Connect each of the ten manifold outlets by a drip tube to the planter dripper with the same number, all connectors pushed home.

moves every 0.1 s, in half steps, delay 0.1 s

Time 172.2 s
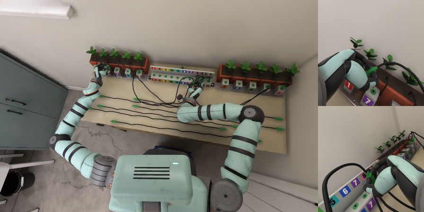C573 R525704344489531594599492514002t514528590i515549591m505537553e568660285 L403702374566535566569506428002t514472590i515452591m506462552e360688261

R489512511507552513500 L502506504504478484500
R491510507507548511500 L504504502503480488500e530564505
R493506505507540509500 L504504502503482490500e534564503
R498504504503530506500 L502504500503486492500
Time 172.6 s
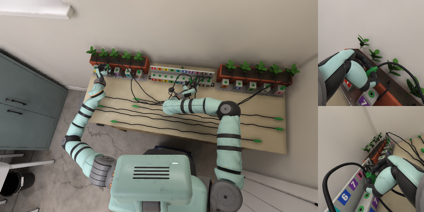C573 R524707346521527594598500478002t514528590i515549591m505537553e550662289 L402704376558528576580499440002t514472590i515452591m506462552e366702261

R500502502502522504500 L502500498501492494500
L502498498500496498500
hold
L502496498
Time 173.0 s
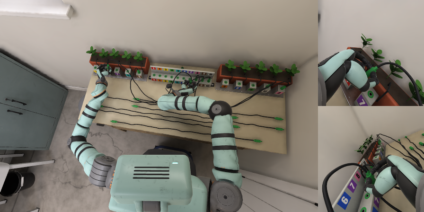C573 R524708346530527592595502469002t514528590i515549591m505537553e546663289 L402705376556526579582498443002t514472590i515452591m506462552e368705262

hold
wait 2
L504494496
R504496498
hold
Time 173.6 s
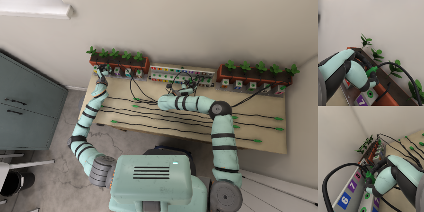C573 R524708347530527592595502469002t514528590i515549591m505537553e546663289 L403705376556526579582498443002t514472590i515452591m506462552e368705262

hold
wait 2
R501504514504502498500 L512500499511498491500e534548497
R501512534508500497500 L522506500522496480500e569590493
R502518540508500497500 L522512502526494478500e587598491
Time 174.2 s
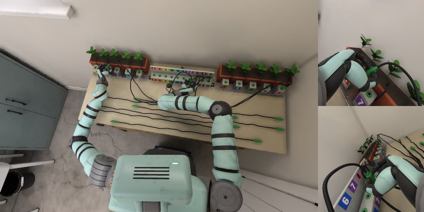C573 R524708349531525592595502468002t514528590i515549591m505537553e545667289 L404705377556519581582497443002t514472590i515452591m506462552e375714261

R502520536506500497500 L524514502528494479500e599590490
R503518526504498496500 L524518502528494479500
R503514512504498498500e495540493 L522520500524494478500
R502506502 L516512498516496485500
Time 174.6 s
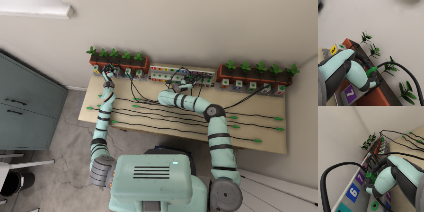C573 R524713357531521593595500468002t514528590i515549591m505537553e543674288 L408708378554496584584495446002t514472590i515452591m506462552e390728259

R502494498500500500500 L496494502502500500500
L498494502
hold
R500496498
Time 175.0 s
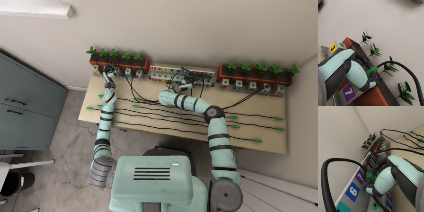C573 R525713357531520593595500468002t514528590i515549591m505537553e543676288 L408707378554494584584495446002t514472590i515452591m506462552e392729259

hold
hold
hold
L502498498498500500500
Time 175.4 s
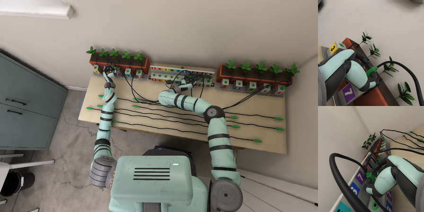C573 R524713357531520593595500468002t514528590i515549591m505537553e543676288 L408707378554494584584495446002t514472590i515452591m506462552e392729259

hold
hold
hold
hold
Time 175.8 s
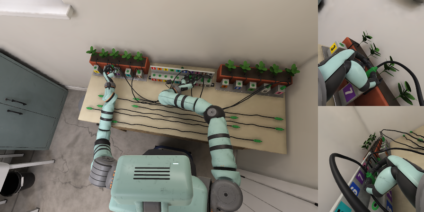C573 R524713357531520593595500468002t514528590i515549591m505537553e543676288 L408708378554494584584495446002t514472590i515452591m506462552e392729259

hold
hold
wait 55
Lt502488495i503513492
hold
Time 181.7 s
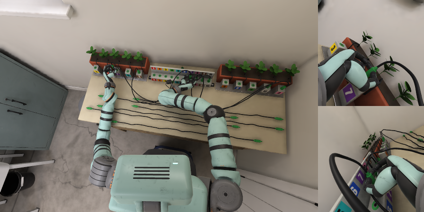C573 R524713357531520593595500468002t514528590i515549591m505537553e543676288 L408707378554494584584495446002t514472590i515452591m506462552e392729259

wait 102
Li503513491
hold
hold
hold
hold
